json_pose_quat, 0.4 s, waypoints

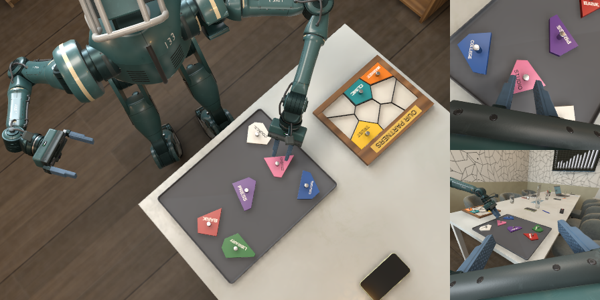R 263 -321 1025, 68 73 -7, 71 -64 28, 110. L 486 225 821, 36 -41 -84, -75 -67 0, 32. Base. Camera 829 -30 2271, -29 7 -95, 46 88 -8
{"right": {"position": [0.263, -0.321, 1.025], "rotation": [0.180, -0.623, -0.383, -0.658], "gripper": 0.110}, "left": {"position": [0.486, 0.225, 0.821], "rotation": [0.116, 0.875, -0.391, 0.260], "gripper": 0.032}, "base": [0.000, 0.000, 0.000]}

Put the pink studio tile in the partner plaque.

{"left": {"position": [0.493, 0.212, 0.808], "rotation": [0.113, 0.880, -0.379, 0.262]}}
